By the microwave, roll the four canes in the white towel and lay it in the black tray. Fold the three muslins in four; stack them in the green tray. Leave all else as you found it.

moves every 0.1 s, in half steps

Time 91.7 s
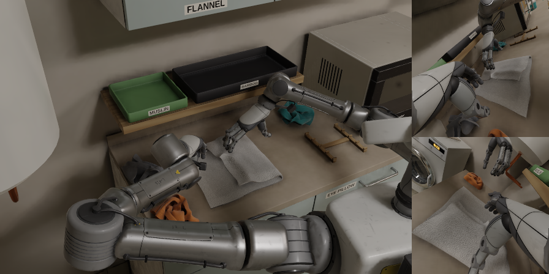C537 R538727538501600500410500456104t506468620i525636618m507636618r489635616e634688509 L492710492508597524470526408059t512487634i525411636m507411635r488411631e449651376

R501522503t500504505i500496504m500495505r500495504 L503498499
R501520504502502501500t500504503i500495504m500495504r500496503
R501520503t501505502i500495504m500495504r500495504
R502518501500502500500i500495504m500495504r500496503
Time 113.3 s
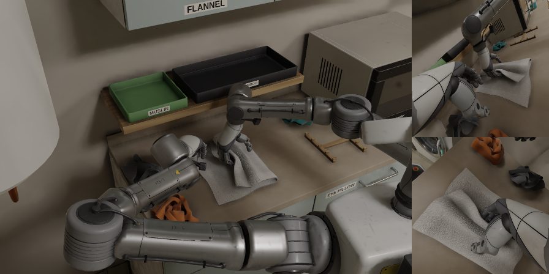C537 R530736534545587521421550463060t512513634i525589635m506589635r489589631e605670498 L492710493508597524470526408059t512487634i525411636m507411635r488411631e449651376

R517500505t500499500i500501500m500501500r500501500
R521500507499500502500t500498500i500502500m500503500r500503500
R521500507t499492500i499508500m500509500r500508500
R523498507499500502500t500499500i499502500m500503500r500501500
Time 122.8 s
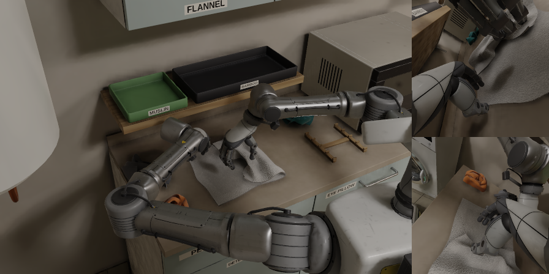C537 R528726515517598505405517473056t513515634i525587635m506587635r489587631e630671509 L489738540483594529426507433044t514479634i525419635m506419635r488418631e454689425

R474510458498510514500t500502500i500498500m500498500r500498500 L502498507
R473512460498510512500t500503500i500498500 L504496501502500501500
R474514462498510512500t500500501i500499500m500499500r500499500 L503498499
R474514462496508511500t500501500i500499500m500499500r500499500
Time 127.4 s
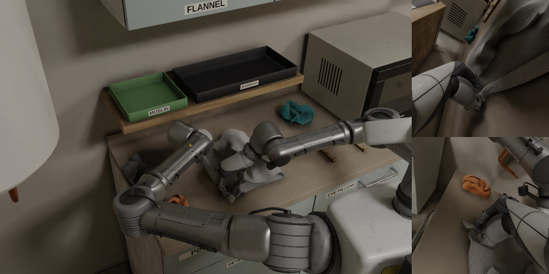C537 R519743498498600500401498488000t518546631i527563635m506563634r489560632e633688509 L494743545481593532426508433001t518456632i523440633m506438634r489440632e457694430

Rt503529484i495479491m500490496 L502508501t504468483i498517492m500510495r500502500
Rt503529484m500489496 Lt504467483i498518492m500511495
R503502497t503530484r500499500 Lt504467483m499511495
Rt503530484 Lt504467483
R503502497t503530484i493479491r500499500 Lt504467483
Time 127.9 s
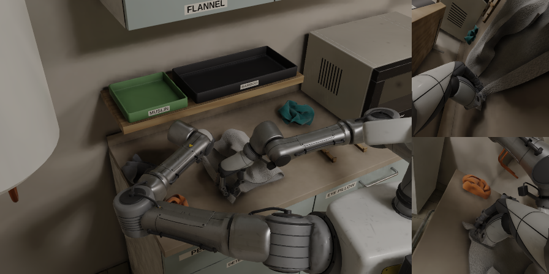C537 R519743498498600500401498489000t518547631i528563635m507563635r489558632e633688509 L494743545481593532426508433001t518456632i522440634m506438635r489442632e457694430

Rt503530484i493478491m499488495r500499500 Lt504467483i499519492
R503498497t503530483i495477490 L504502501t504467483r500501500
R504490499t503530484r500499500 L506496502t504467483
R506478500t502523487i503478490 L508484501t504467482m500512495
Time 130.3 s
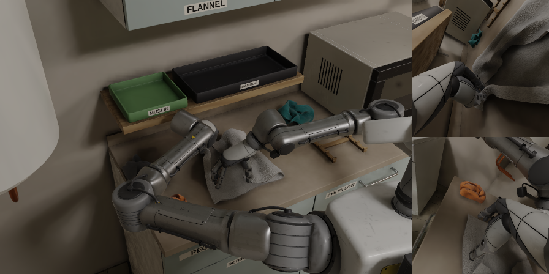C537 R521733499498600500401498488087t510500635i528603638m507603637r489600635e635681510 L497734545481593531426508433001t517456634i525439635m506438636r489445632e457690431

Rt498489497i498510497m499509498r500512497 Lt501484494
Rr500504499 Lt501484494
Rt500503500i500504499m500500499r500499500 Lt501484494
R501498498t501505501m500500499r500496500 Lt501484494
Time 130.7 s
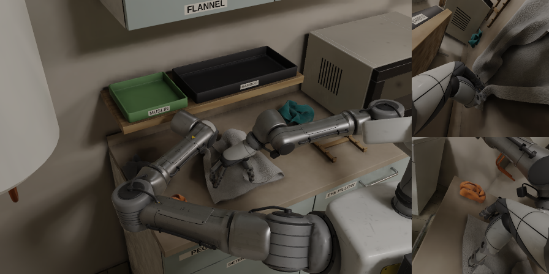C537 R521733499498600500401498488104t509490633i526610636m506611636r489613632e635681510 L497734545481593531426508433001t517456634i525439635m506438636r489445632e457690431

R499500497t501514503i499496501m500497500r500494500 Lt501484494
R495502496t501504501i499500500m500499500r500500499 Lt501484494
R490506497t501504500i499497500m500495500r500499500 Lt501484494
R489508496i500496499m500495500r500496500 Lt501484494
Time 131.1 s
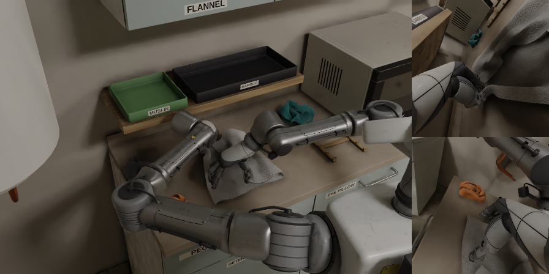C537 R519734498498600500401498488092t510499634i525607636m506607635r489609631e633682510 L497734545481593531426508433001t517456634i525439635m506438636r489445632e457690431

R489508496t501504499i500491499m500494500r500492500 Lt501484494
R487508496t501504500i500491499m500492500r500490500 Lt501484494
R487510496t501506500i500490500m500490500r500490500 Lt501484494
R487512496t501506500i500494500m500489500r500495500 Lt501484494
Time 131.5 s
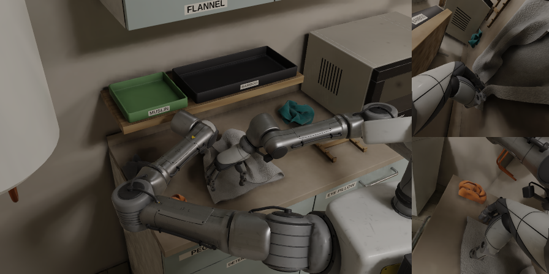C537 R516736498499600500401498488076t511504634i525595635m506597635r489597631e630683509 L497734545481593531426508433001t517456634i525439635m506438636r489445632e457690431

R488512498t501507500i500494500m500490500r500495500 Lt501484494
R489510496t501508500i500495500m500495500r500495500 Lt501484494
R490510497i500493500m500495500r500493500 Lt501484494
R495510496t501507500m500495500r500491500 Lt501484494
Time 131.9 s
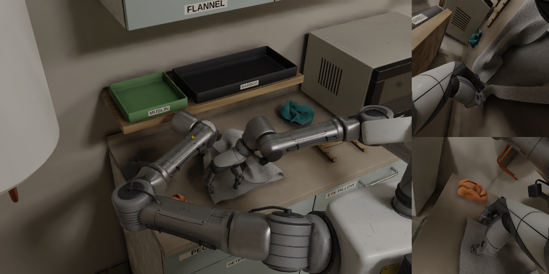C537 R513739498499600500401498488060t512512634i525588635m506589635r489590631e627685507 L497734545481593531426508433001t517456634i525439635m506438636r489445632e457690431

R499510497i500495500m500495500r500495500 Lt501484494
R501512498i500495500m500495500r500495500 Lt501484494
R503512499t501503500r500496500 Lt501484494
R503512499t500504500 Lt501484494
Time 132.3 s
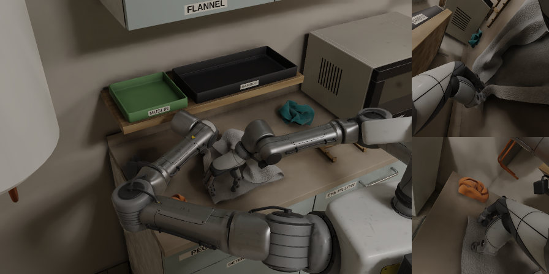C537 R513742498498600500401498488050t513517634i525583635m506583635r489584631e627687507 L497734545481593531426508433001t517456634i525439635m506438636r489445632e457690431

R503510499t501514498i500493499m500496499r500495500 Lt501484494
R503508499t500501500i500499500m500499500r500499500 Lt501484494
R503506499t500503500i500498500m500498500r500499500 Lt501484494
Rt500506500i500496500m500497500r500497500 Lt501484494
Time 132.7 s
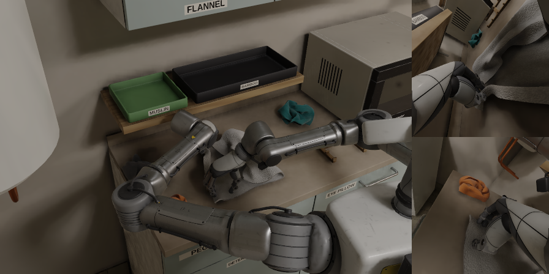C537 R513743498498600500401498488041t514523633i524580635m506580635r489581631e627688507 L497734545481593531426508433001t517456634i525439635m506438636r489445632e457690431

Rt500506500r500494500 Lt501484494
Rt500507499i500495499m500497499r500494500 Lt501484494
Rt500505499i500497500m500497500r500494500 Lt501484494
Rt500506499i500497500m500497500 Lt501484494
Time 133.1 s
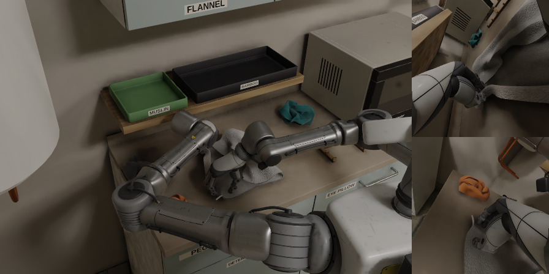C537 R513743498498600500401498488034t515527633i525575635m506577634r489574631e627688507 L497734545481593531426508433001t517456634i525439635m506438636r489445632e457690431

R503504497t500506499i500497500 Lt501484494
Rt500510498i500494499m500496500r500498500 Lt501484494
Rt501516496i499491498m500494499 Lt501484494
R505504497t501520494i499488497m500493498r500498500 Lt501484494
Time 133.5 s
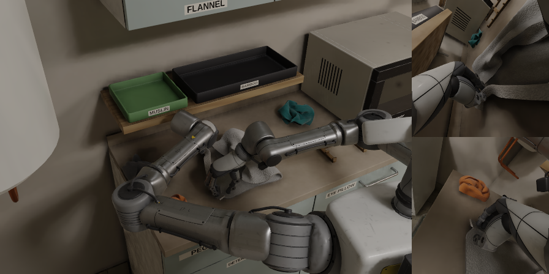C537 R513743498498600500401498488018t517537631i524569634m506572634r489571631e627688507 L497734545481593531426508433001t517456634i525439635m506438636r489445632e457690431

Rt501519494i499488497m500493498r500497500 Lt501484494
R507502498t500515495i499490497m500494499r500496500 Lt501484494
Rt499509498i499492498 Lt501484494
R507502498t500510497i499491498m500495500r500496500 Lt501484494
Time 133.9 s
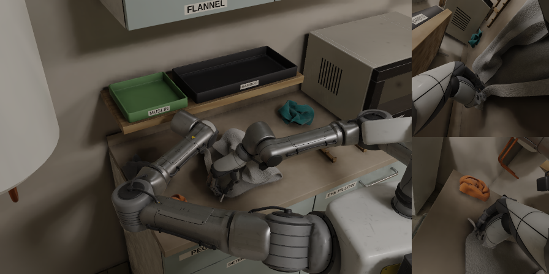C537 R514743498498600500401498488004t518545630i524565633m506566633r489568631e627688507 L497734545481593531426508433001t517456634i525439635m506438636r489445632e457690431

R507502498t500509497 Lt501484494
R507502498t500511496i499489497m500495499r500496500 Lt501484494
R507502498t500510496i499490497m500495499r500496500 Lt501484494
Rt501516494i499487496m500494499 Lt501484494
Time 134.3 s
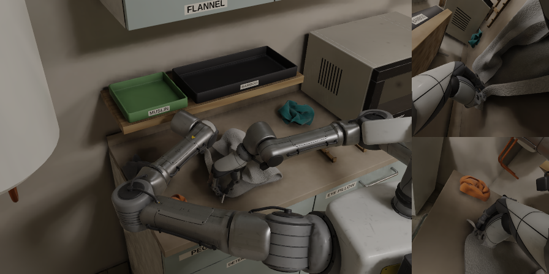C537 R514743498498600500401498488003t518545630i524564634m506564633r489563632e628688507 L497734545481593531426508433001t517456634i525439635m506438636r489445632e457690431

R506502500t501516494i499487496 Lt501484494
R506502500t502523489i498483493m500492497r500498500 Lt501484494
Rt502524488i498482493m499491497r500497500 Lt501484494
R507504498t503527486i498480492m499490496 Lt501484494
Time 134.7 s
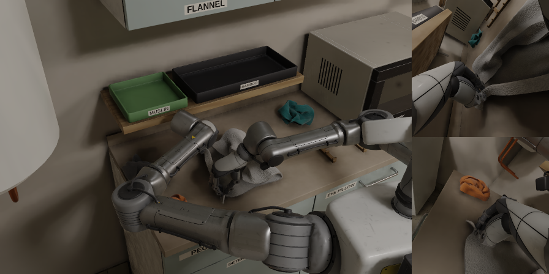C537 R514743498498600500401498488001t518546631i524563634m506562634r489561632e628688507 L497734545481593531426508433001t517456634i525439635m506438636r489445632e457690431

Rt503527485 Lt501484494
Rt503529485i496480492m500489496r500497499 Lt501484494
R504502499t502522488r500497500 Lt501484494
R504502499t502522488i496483492 Lt501484494
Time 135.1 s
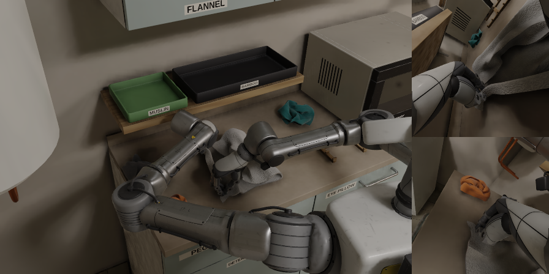C537 R515743498498600500401498488000t519553629i522560634m506558633r489558631e629688507 L497734545481593531426508433001t517456634i525439635m506438636r489445632e457690431

Rt502522488i499480491m500492497r500498500 Lt501484494
Rt502522488i500479491 Lt501484494
Rt502522488i498478490m500496498r500498500 Lt501484494
Rt498488506i503501501m500504504r500498500 Lt501484494
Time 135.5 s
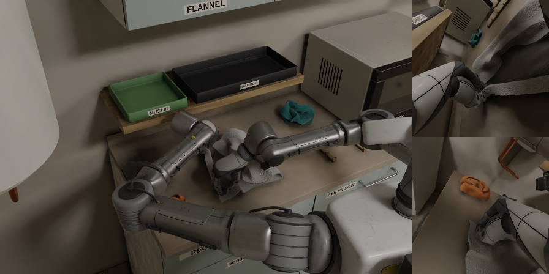C537 R515743498498600500401498488000t520554629i521561635m506553632r489556632e629688507 L497734545481593531426508433001t517456634i525439635m506438636r489445632e457690431

R504504499t498492506i505498501m500501504r500495500 Lt501484494
Ri503497500 Lt501484494
Rt499498502i501495500m500497501 Lt501484494
Rt500501501i500494500m500497500 Lt501484494
